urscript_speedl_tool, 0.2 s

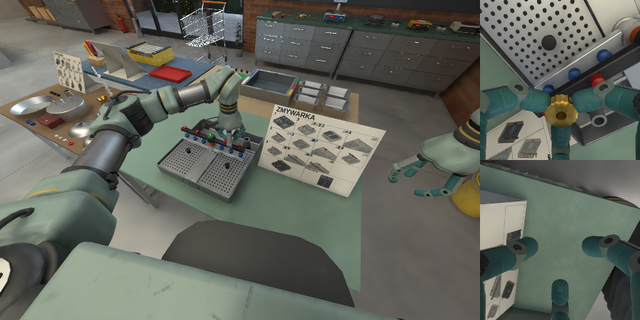R 450 368 225, 0 100 0, -66 0 -75, 48, tips 0 -32 147, 28 16 147, -28 16 147. L -39 462 471, 0 100 0, -86 -1 51, 21, tips 0 20 132, 16 -9 132, -15 -8 132. Base. Camera 654, 0 78 63, 100 0 0

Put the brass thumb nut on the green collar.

speedl(in_tool([0.000, 0.000, 0.000, 0.00, 0.00, 0.00]), a=5) # right
rq_move(168) # right
set_thumb([0.000, 0.000, 0.000]) # right
set_index([0.000, 0.000, 0.000]) # right
set_middle([0.000, 0.000, 0.000]) # right
speedl(in_tool([-0.047, 0.198, -0.027, 0.01, 0.01, -1.04]), a=5) # left
rq_move(244) # left
set_thumb([0.000, 0.000, 0.000]) # left
set_index([0.000, 0.000, 0.000]) # left
set_middle([0.000, 0.000, 0.000]) # left
set_base([0.000, 0.000, 0.00])
